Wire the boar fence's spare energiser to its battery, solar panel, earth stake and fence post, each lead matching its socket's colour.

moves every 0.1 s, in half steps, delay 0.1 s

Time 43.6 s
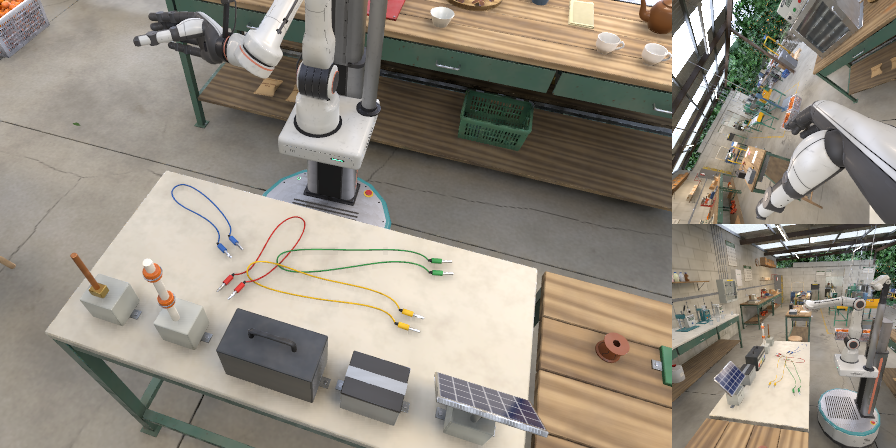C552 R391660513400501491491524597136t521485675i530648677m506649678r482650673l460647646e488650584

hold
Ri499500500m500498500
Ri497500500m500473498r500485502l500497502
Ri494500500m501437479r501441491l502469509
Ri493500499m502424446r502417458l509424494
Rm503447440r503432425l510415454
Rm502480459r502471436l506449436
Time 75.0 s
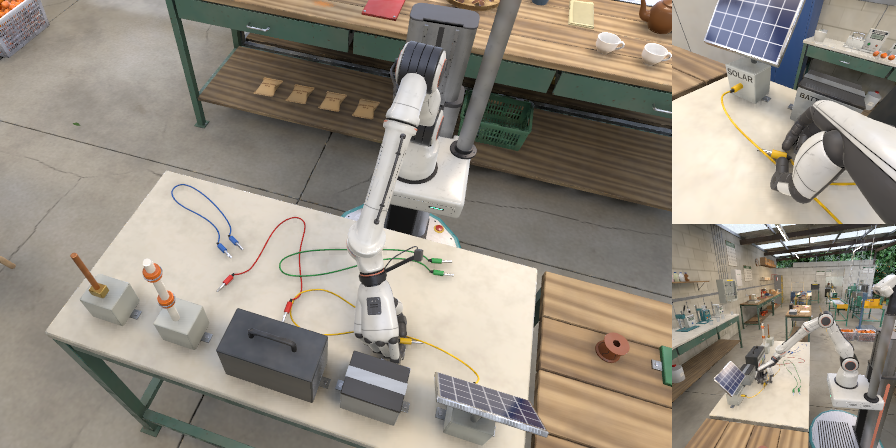C552 R545786376542591494483501401005t525546653i525583657m509561605r486557594l470555585e548663488

Ri501495500
Ri501495500
Ri500495500
Ri500495500
R500500504t500505500i500497498m500501499r500500499l500500499
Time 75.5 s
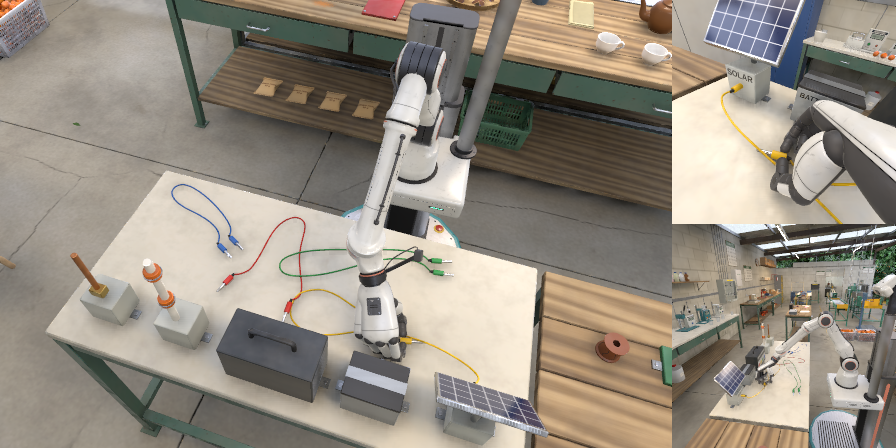C552 R545786376542591493483500401003t525545653i527576657m509561605r486557594l470555585e548663488

R497498503t501512498i502492495m500500496r500500496l501501497
R492494503t501511498m500500495l501501496
R484492502t500508498i501494497m500500495r500500496l501501496
R479492504t500509497i501492496m500500496r500500496l500500496
R477494503t500510497m500500496r500500496l500501497
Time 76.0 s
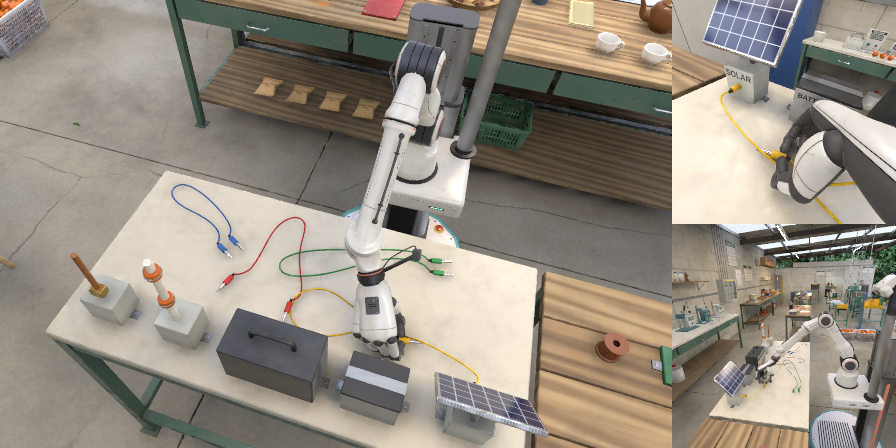C552 R543785376542591493483500401000t525547655i527575657m509562600r486557590l470556581e547663488

R475490502t500509497m500500496r500501496l500501497
R476476505501502498500t501509497m500500496r500501496l501501497
R479462508500506496500m500500496r500501496l501501497
R476458516498514488500m500500496r499501496l500501497
R469464526500522480500
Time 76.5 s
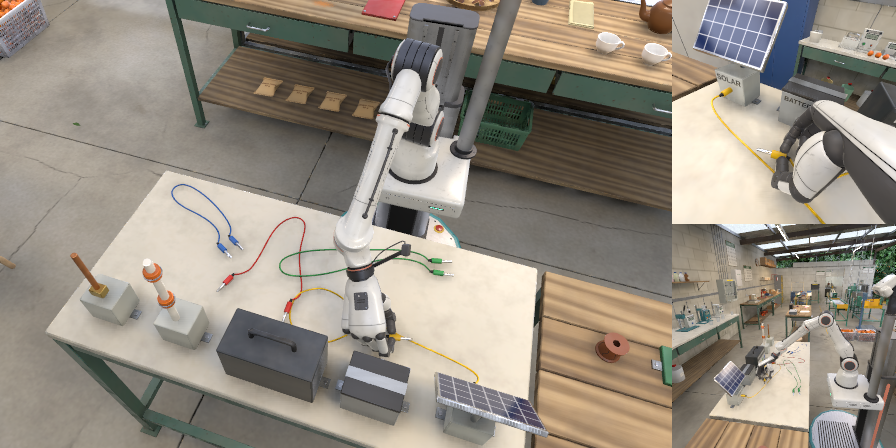C552 R537780377543590492481501402000t524548655i527576658m509562594r486558583l470558575e546662491

R468472530500526476500t501510496i501491495m500501497r499502498l500501498
R471480531500528476500m500502498r500502498
R474484530499528478500t501511495i502489494l500501499
R474486530500528480500t501509496i502491495m500501499r500502499
R473488532500528480500
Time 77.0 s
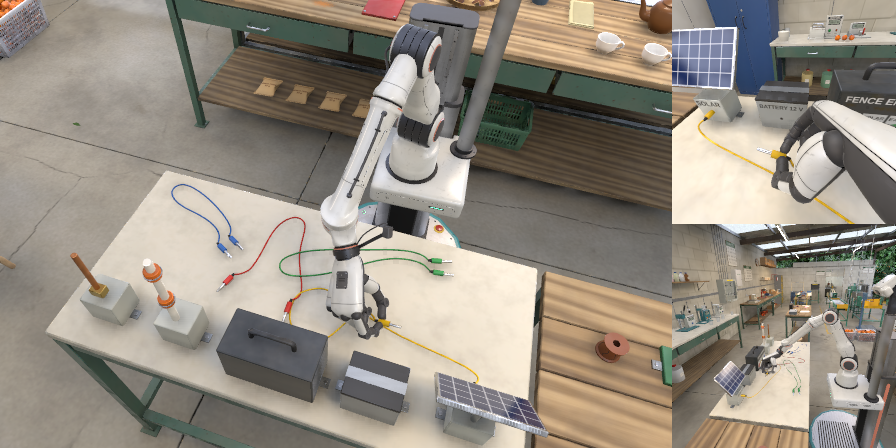C552 R530773384557580479459506409001t524548655i526576658m509564589r486560580l469559572e545659499

R474490530498528480500t501510496
R472490529500530480500t501509496
R473490527501532483500
R473490527500532485500t501510496
R473490527500532485500t501511495i502489494
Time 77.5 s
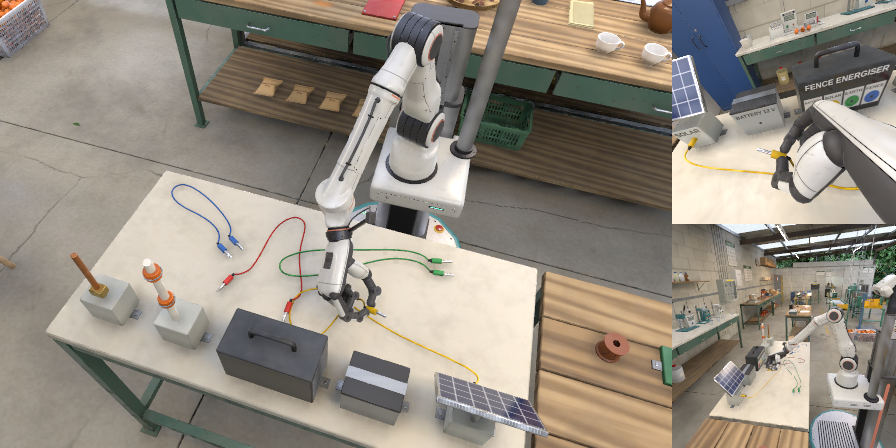C552 R523769390562568461436515424001t524548655i527576658m509564589r486562579l469560572e547656506

R469492526501532487500t501513495i502488493
R468492523502534490500t501511495i502489494
R468494519504534491500t501513495i502488493
R469496517505534493500t502514494i503486492
R466498514506534496500t502516493i503485491
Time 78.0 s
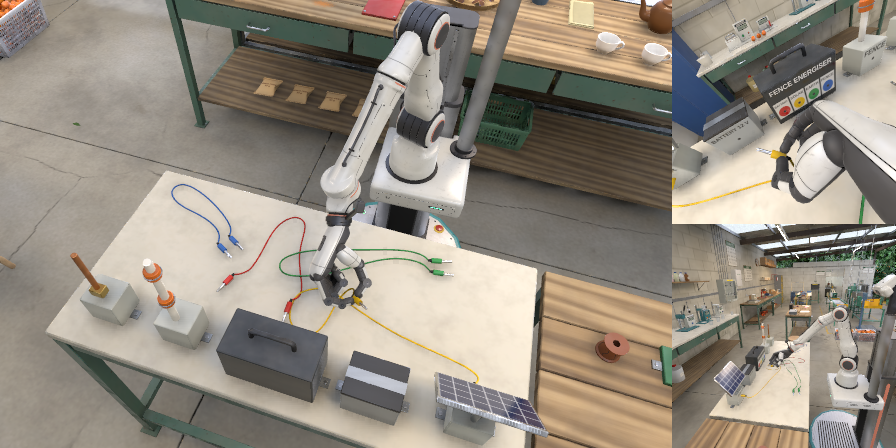C552 R514767395554562443418524448001t524548655i527576658m509564589r486562579l469560572e551653513

R467498512509536500500t502517492i500483490
R466500507511536500500
R465502505512534503500
R464502502513532506500
R464502498514532508500
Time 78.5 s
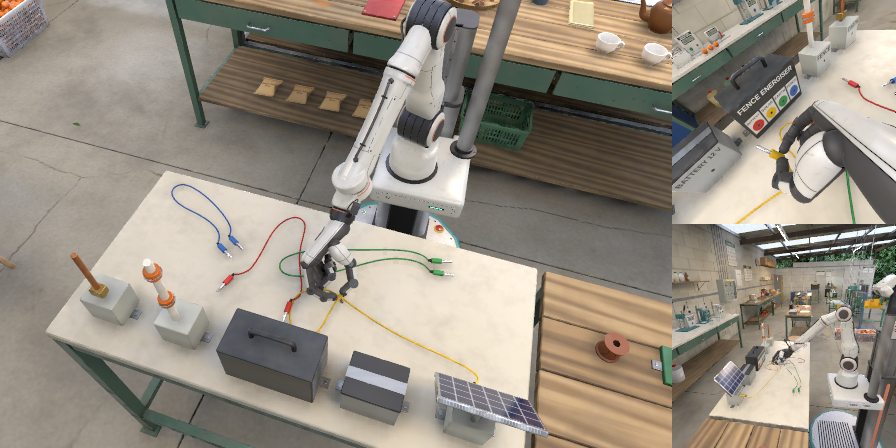C552 R503768398535566433406528479001t523547656i528576658m509564589r486562579l469560572e555652516

R466504494516534509500
R466506492516534509500
R467506490515532511500
R468508488515530511500
R469508487513530510500
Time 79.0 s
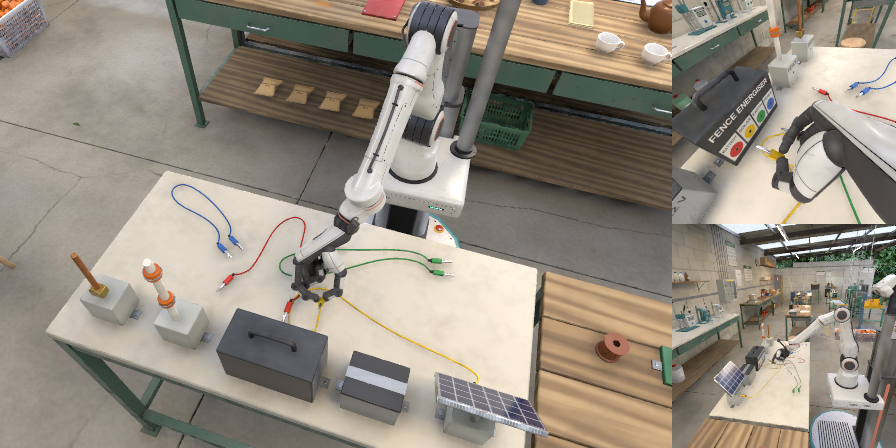C552 R492770397509576436403522512001t524547656i528575659m509564589r486562579l469560572e555653511

R472510484510528511500
R478512480509520510500
R484514478506514507500
R489508484t504516492i502485490
Rt503514493i501487492
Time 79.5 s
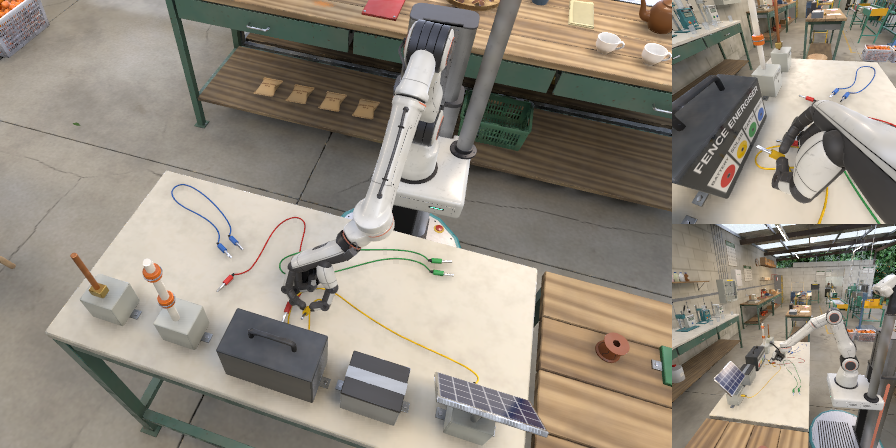C552 R484774393490582444407512534001t524547656i528575659m509564589r486562579l469560572e553657498

Rt503511495i502491495r499500499l500500499
Rt501510495
R506500501l501500500
R528506497506498502500
R551514492514496504500
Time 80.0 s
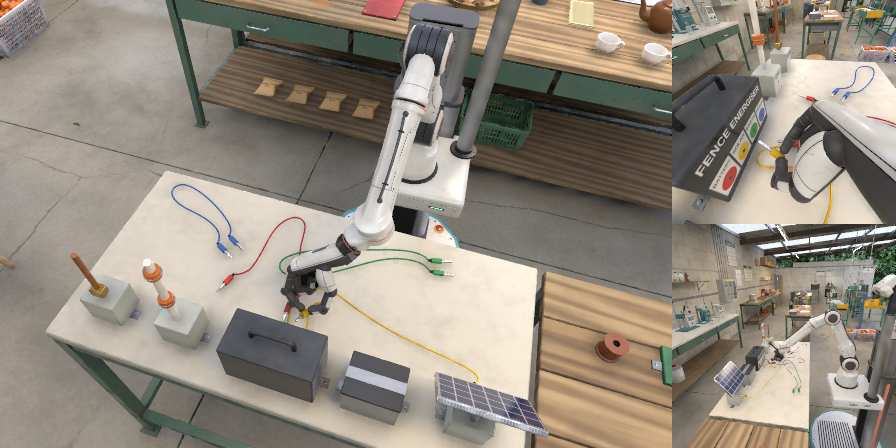C552 R484774392489582444407512535002t525547656i526576658m509564589r485561579l468560572e552658497

R564518488517494505500t501511495i502491494
R566518487517494505500
R564520488517494505500t501513494i502489493
R559520489515496505500t501514493i502488493
R537522494510496502500t502516492i503487492
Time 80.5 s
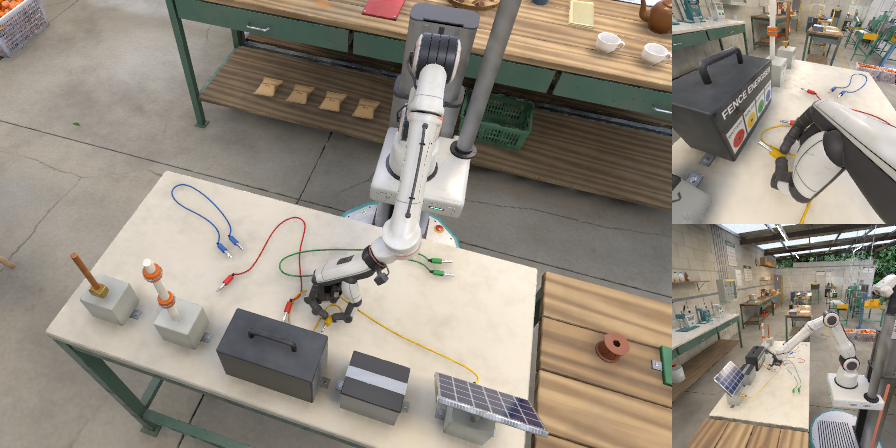C552 R500779389487589456405502532002t525547656i526576658m509564589r485561579l469560572e557660491

R513522499t501512494i502490494
R498520504t501512494i500489494
R498514504t501509496i499491495
R499510502
R499512502t501510495i502490494
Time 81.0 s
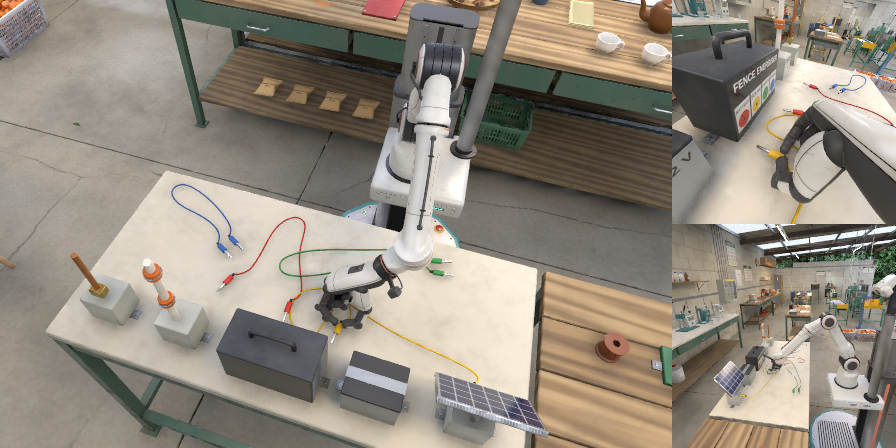C552 R505785388487591460405500530002t525547656i526576658m509564589r485561579l469560572e558662487

R499510502t501512495i502489493
Rt502513494i502488493
Rt502515494i503487493
Rt502517493i503485492
Rt501513495i500488493
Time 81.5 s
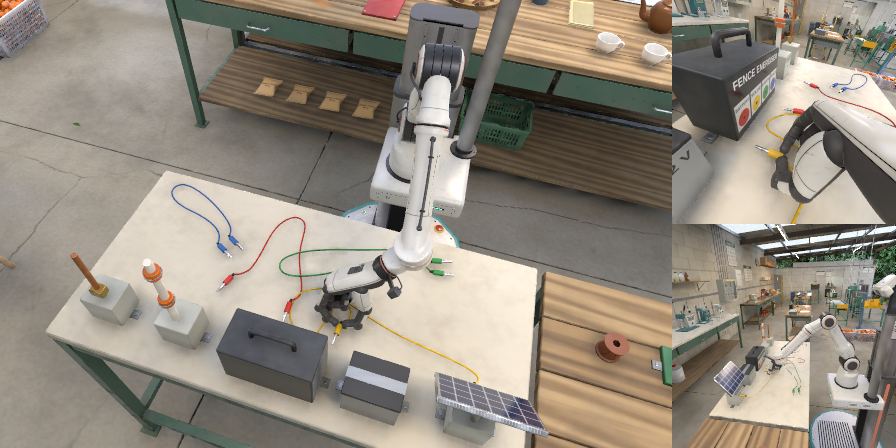C552 R505786388487590459405500530001t525547655i528575658m509564589r485561579l469560572e558662487

R499502502t501504498i500495497l500500501
R501498503t500499500i501500500l500500501
Rt500498500i500501500l501500500
Rt500497500i500502500l501500500
R501498498t500497500i500503500
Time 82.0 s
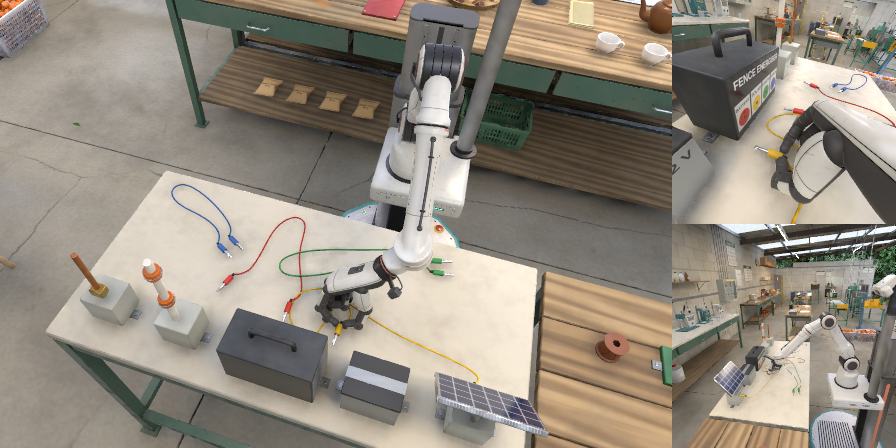C552 R505785388487591460405500530002t525546655i527576658m509564589r485561579l468560572e558662487

R501498494t500495500i500508500m500499503r500499502l500499502
R501500492t500493500i499513499m500499508l500500504
R503502493t500497500i498510499m500499508r501497508l501498505
R502504496t500501499m500500509r500498505l502497508
R500506500t500504500m500500508r500498509l501498505
